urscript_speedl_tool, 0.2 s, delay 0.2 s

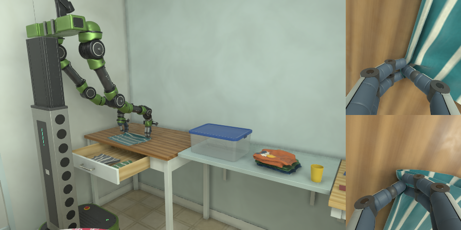R -221 595 2052, -6 100 -7, -26 -8 -96, 0, tips 0 -5 142, 12 6 146, -12 6 145. L -450 596 2234, 22 94 27, -44 34 -83, 0, tips 0 5 145, 12 -3 147, -12 -4 147. Base. Camera 1400, 0 20 98, 100 2 0

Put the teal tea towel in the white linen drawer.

speedl(in_tool([-0.004, -0.004, 0.010, 0.10, 0.03, 0.14]), a=5) # right
rq_move(255) # right
set_thumb([0.000, 0.000, 0.000]) # right
set_index([0.000, 0.000, 0.000]) # right
set_middle([0.000, 0.000, 0.000]) # right
speedl(in_tool([0.000, 0.000, 0.000, 0.00, 0.00, 0.00]), a=5) # left
rq_move(255) # left
set_thumb([0.000, 0.000, 0.000]) # left
set_index([0.000, 0.000, 0.000]) # left
set_middle([0.000, 0.000, 0.000]) # left
set_base([0.000, 0.000, 0.00])
